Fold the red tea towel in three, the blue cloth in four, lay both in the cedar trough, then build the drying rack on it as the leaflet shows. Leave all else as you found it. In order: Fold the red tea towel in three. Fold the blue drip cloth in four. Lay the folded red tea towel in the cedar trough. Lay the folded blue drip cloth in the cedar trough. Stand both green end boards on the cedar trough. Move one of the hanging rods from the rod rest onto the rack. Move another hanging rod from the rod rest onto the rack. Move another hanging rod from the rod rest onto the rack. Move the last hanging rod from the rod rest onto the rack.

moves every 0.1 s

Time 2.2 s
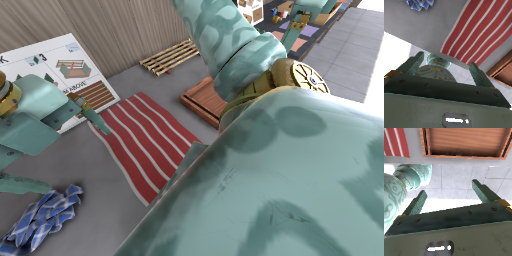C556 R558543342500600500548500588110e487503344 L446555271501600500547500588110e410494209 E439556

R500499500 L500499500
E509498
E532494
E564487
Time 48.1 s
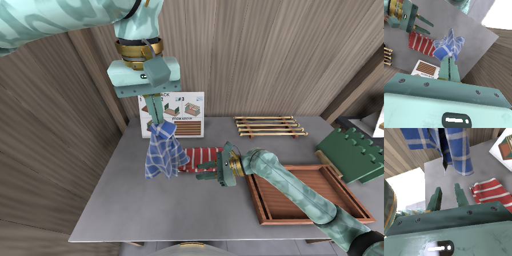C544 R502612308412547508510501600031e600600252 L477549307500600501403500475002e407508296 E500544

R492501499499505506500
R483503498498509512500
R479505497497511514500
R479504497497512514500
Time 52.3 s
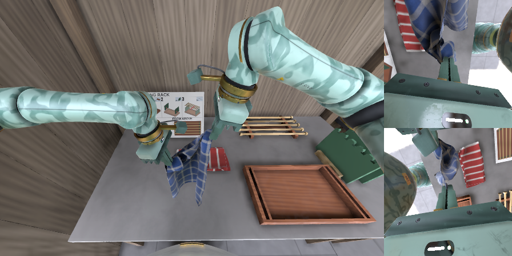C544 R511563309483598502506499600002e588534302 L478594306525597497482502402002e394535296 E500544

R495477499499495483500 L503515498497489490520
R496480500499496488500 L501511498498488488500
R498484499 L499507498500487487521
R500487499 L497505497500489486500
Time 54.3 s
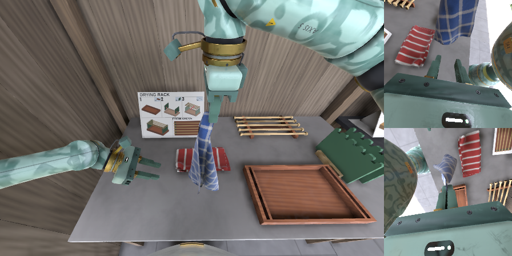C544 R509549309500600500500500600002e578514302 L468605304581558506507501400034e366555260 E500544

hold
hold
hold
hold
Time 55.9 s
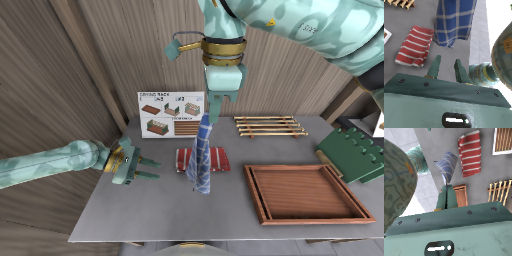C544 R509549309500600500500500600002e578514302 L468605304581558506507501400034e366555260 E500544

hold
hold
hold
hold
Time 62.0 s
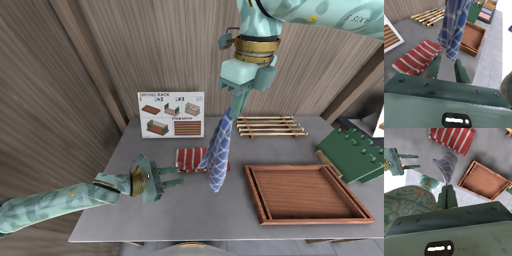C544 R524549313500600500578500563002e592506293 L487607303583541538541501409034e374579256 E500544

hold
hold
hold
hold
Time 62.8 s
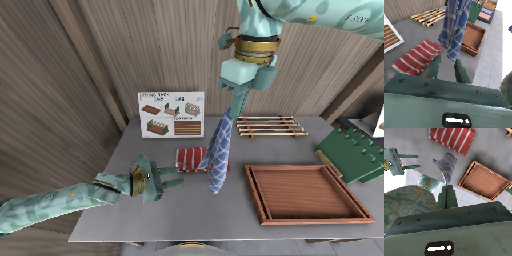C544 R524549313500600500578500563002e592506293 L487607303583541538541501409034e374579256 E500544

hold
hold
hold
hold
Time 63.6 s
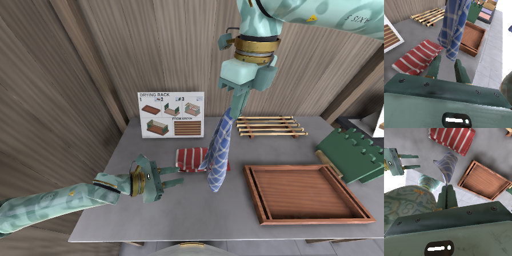C544 R524549313500600500578500563002e592506293 L487607303583541538541501409034e374579256 E500544

hold
hold
hold
hold
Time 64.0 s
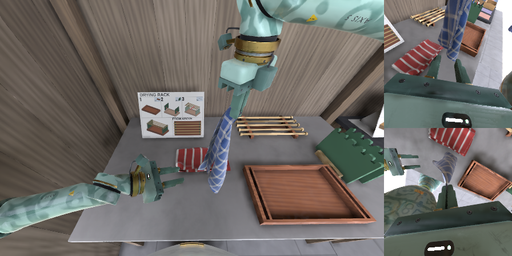C544 R524549313500600500578500563002e592506293 L487607303583541538541501409034e374579256 E500544

hold
hold
hold
L511501505500506503496
L522503511500511507495
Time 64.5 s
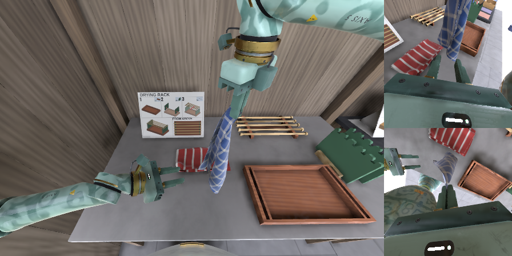C544 R524549313500600500578500563002e592506293 L489607303584542535538501408031e376578259 E500544

L528503515500514509500e522484554
L527504514500514509500
L526505512500511507500
L525508508500507505500
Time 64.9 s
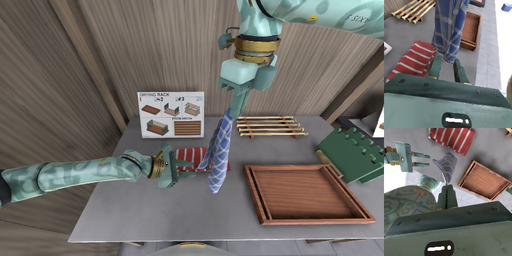C544 R524549313500600500578500563002e592506292 L500610309584551520520505402029e385573278 E500544

L524511506
L521512505
L513507503
L505502500
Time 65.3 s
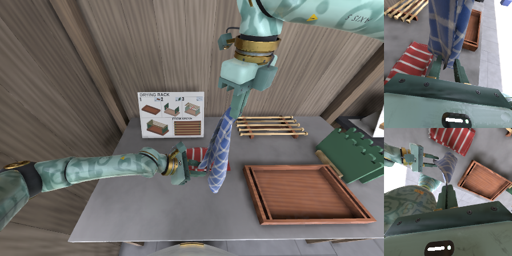C544 R524549313500600500578500563002e592506292 L508614311583553517518505402029e393576283 E500544

hold
L500499499501500500471
hold
L500499500
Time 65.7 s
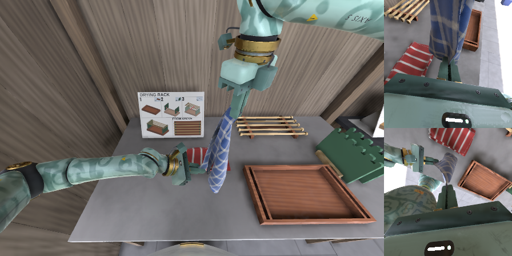C544 R524549313500600500578500563002e592506293 L509614311583553518518506402002e394577283 E500544

hold
hold
hold
hold
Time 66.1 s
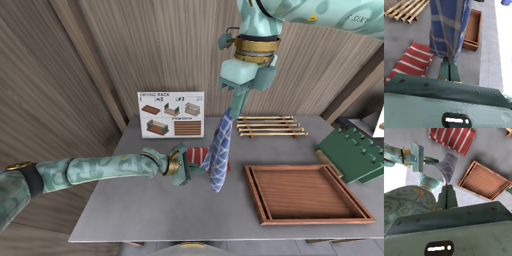C544 R524549313500600500578500563002e592506293 L509614311583553518518506402002e394577283 E500544

hold
hold
hold
hold
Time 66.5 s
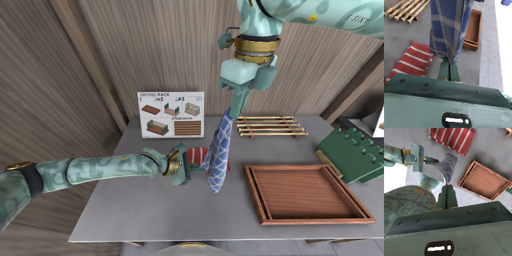C544 R524549313500600500578500563002e592506293 L509614311583553518518506402002e394577283 E500544

hold
hold
hold
hold
hold
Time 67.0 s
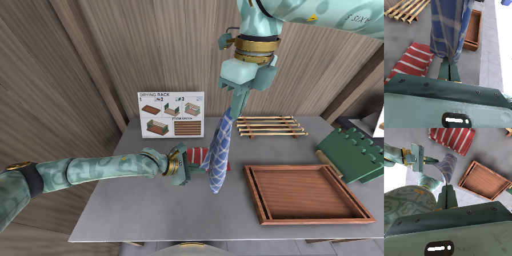C544 R524549313500600500578500563002e592506293 L509614311583553518518506402002e394577283 E500544

R501500500501499500500 L499497500500500501500
R507505501501494500500 L492489501499501507500
R513510502500488500500 L484479503498502514500
R516512503499485500500 L481474505497502517500
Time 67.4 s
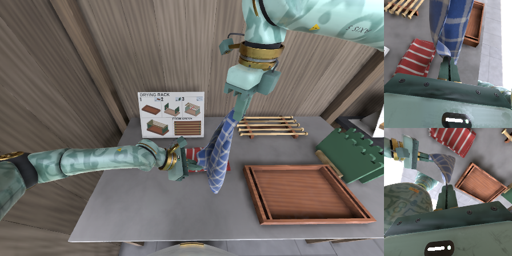C544 R528552314500600500570500571002e595509293 L504609312576563516516506401002e393570286 E500544

R517513503500485500500 L480473505497502518500
R516513503500485500500 L480473504497502518500
R516513504500485500500 L479473504497503518500
R516514504500485500500 L479474506497503518500
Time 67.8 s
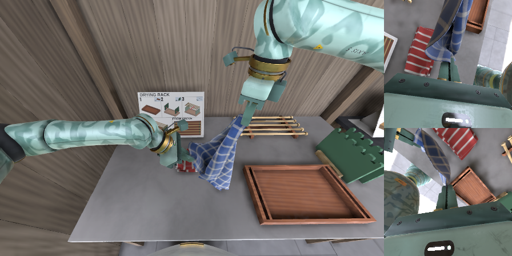C544 R534558315500600500553500585002e600517292 L496599314559580511511506401002e393553293 E500544

R515515505500485500500e511523499 L478475508497503518500
R517517507500484499500e510525499 L479478509497502518500
R519521509500484499500 L480481510497502518500
R519523510500485500500 L480482511498502519500
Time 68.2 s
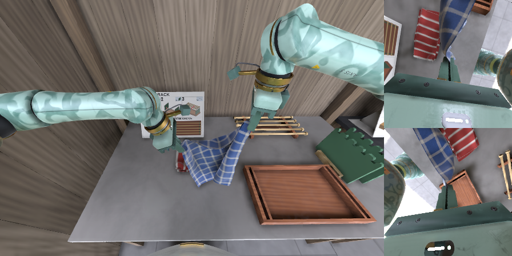C544 R542566319500600500532500595002e605527291 L487591318537593506507504400002e396538297 E500544

R518524511500485500500 L480483511498503519500
R517524511501485500500 L480484511497503518500
R516525511501485500500 L479484512497502518500
R516525512500485500500 L479484513497502518500
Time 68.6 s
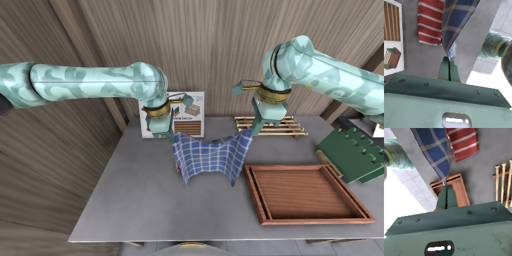C544 R549577323500600500511500599002e609538289 L479585323513599502502502400002e402526299 E500544

R516523511500486500500 L481485512498502517500
R510514507501491500500 L488490508499502511500
R504504502501496500500 L495495503
L498498500500500501500
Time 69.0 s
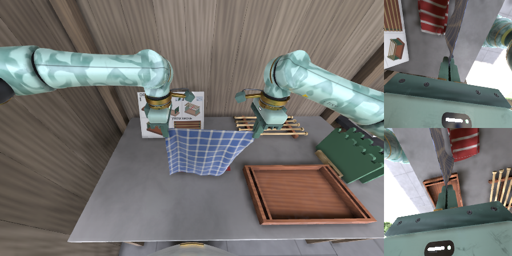C544 R552582326500600500500500600002e610544287 L474582326500600500500500400002e407519300 E500544

hold
hold
hold
hold
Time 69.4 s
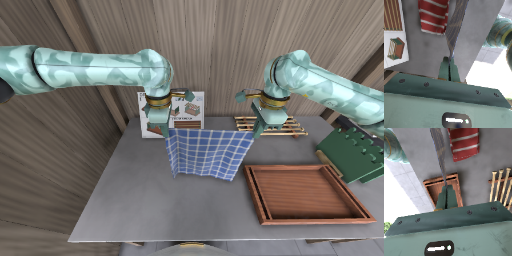C544 R552582326500600500500500600002e610544287 L474582326500600500500500400002e407519300 E500544

hold
hold
L500499499
hold
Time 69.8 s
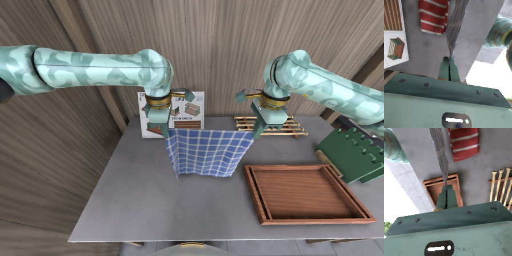C544 R552582326500600500500500600002e610544287 L475582326500600500500500400002e407519300 E500544

hold
hold
hold
hold
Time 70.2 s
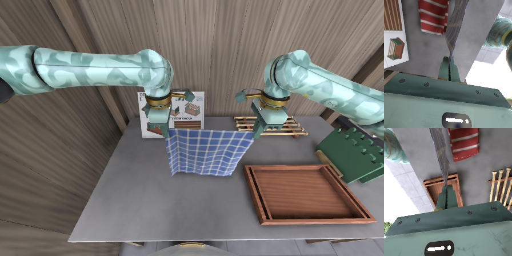C544 R552582326500600500500500600002e610544287 L475582326500600500500500400002e407519300 E500544

hold
hold
hold
hold
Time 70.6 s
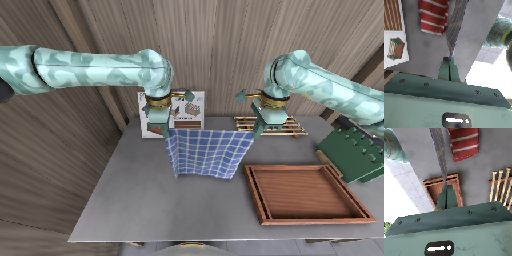C544 R552582326500600500500500600002e610544287 L475582326500600500500500400002e407519300 E500544

hold
hold
hold
hold
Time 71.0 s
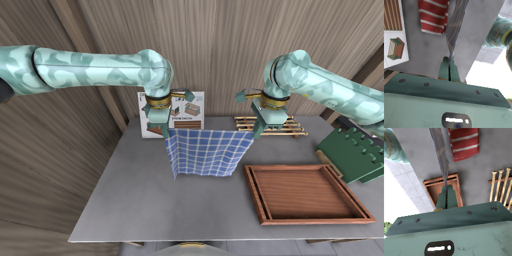C544 R552582326500600500500500600002e610544287 L475582326500600500500500400002e407519300 E500544

hold
hold
hold
hold
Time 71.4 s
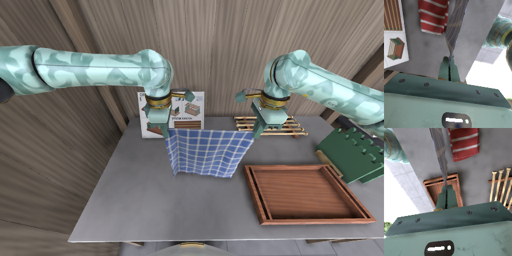C544 R552582326500600500500500600002e610544287 L475582326500600500500500400002e407519300 E500544

hold
hold
hold
hold
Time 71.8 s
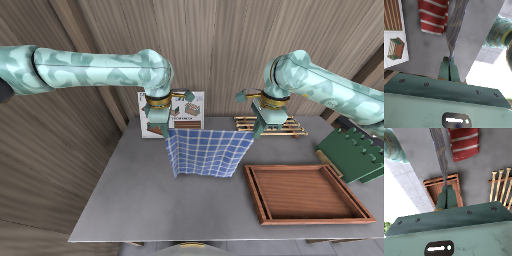C544 R552582326500600500500500600002e610544287 L475582326500600500500500400002e407519300 E500544

hold
hold
hold
hold
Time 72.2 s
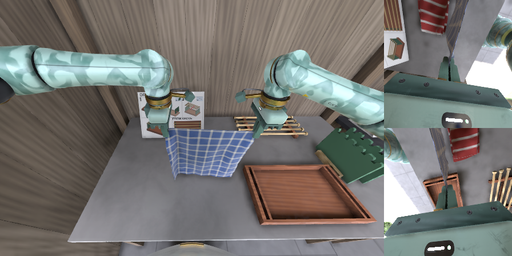C544 R552582326500600500500500600002e610544287 L475582326500600500500500400002e407519300 E500544

hold
hold
hold
hold
hold
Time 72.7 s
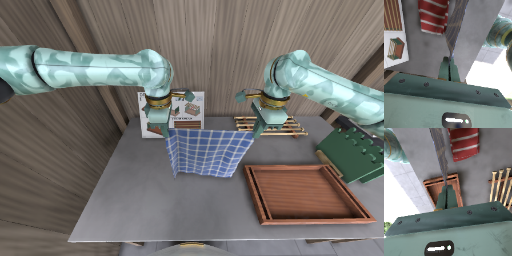C544 R552582326500600500500500600002e610544287 L475582326500600500500500400002e407519300 E500544

hold
hold
hold
hold
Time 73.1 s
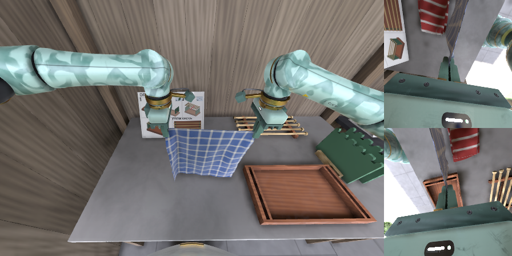C544 R552582326500600500500500600002e610544287 L475582326500600500500500400002e407519300 E500544

hold
hold
hold
R499512490 L500511490
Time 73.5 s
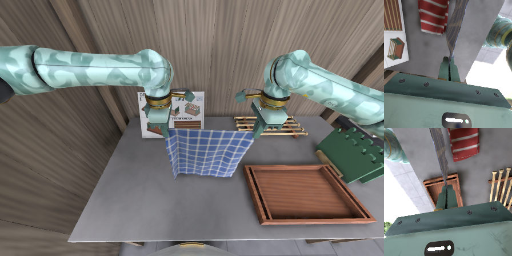C544 R552582326500600501500499600002e610544287 L475582326500600500500500400002e407519300 E500544

R499523480 L501523480
R500524470497500500500e509517488 L501525470497500500500
R500517464494500500500 L501518464494500500500
R500512459492500500500 L500513460492500500500
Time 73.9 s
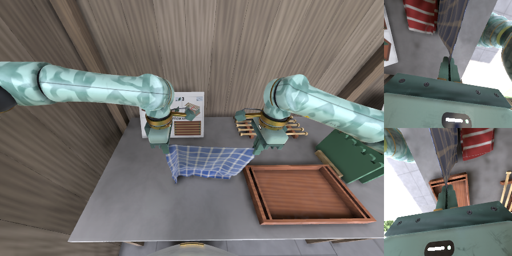C544 R552592313500600496500504600002e614550283 L475592313500600495500495400002e406523301 E500544

R500510458491500500500 L500511458491500500500
R500513458491500500500 L500513458491500500500
R500518459490500500500 L500518459491500500500
R500526463490500500500 L500526463490500500500
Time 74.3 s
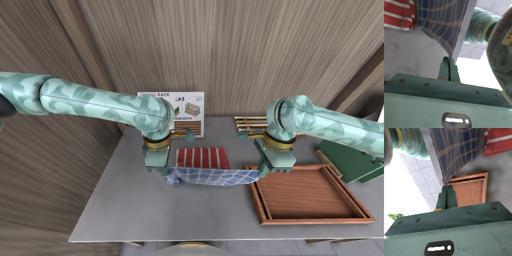C544 R552599296500599483500517599002e618551278 L475599296500599483500483401002e405527301 E500544

R500532466489500500500 L500532466489500500500
R500535468489500500500 L500536468489500500500
R500536469490500501500e501526486 L500536469490500499500
R500537469490500501500 L500536469490500499500
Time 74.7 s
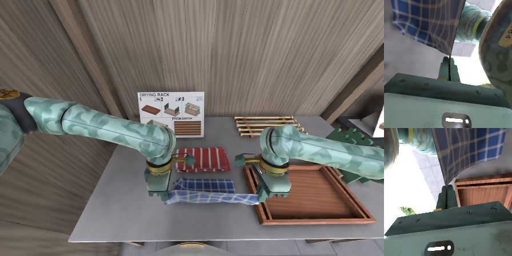C544 R552614283500595468500532595002e619560273 L475614283500595468500468405002e406539302 E500544

R500534470490500500500 L500534471491500500500
R500521481 L500522481494500500500
hold
R500499499
